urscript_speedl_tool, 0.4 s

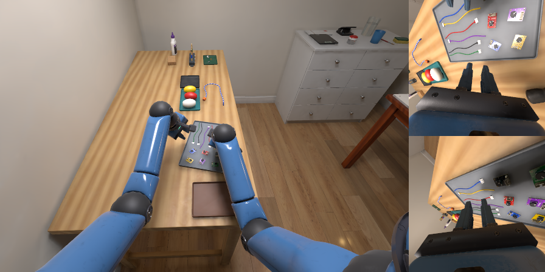R 54 638 604, -5 77 64, -48 55 -69, 22. L -91 612 611, 24 88 41, -52 48 -71, 22. Camera 707, 0 72 70, 100 0 0

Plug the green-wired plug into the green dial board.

speedl(in_tool([-0.093, 0.037, 0.038, 0.24, 0.32, -1.89]), a=5) # right
rq_move(196) # right
speedl(in_tool([-0.021, 0.069, -0.085, -0.17, 0.04, 1.90]), a=5) # left
rq_move(194) # left
